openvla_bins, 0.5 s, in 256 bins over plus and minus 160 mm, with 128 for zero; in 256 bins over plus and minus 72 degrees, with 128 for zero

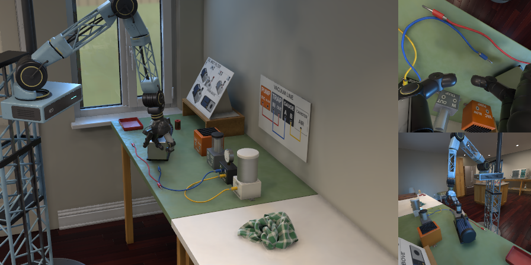R -169 87 2820, 17 89 41, -67 -20 72, 26, tips 0 -27 158, 30 121 160, 0 22 160, -30 125 157. Base. Camera 1218, 0 -93 -36

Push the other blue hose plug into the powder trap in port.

117 159 143 133 87 117 42 128 130 128 128 128 128 128 128 128 128 128 128 128 128 128
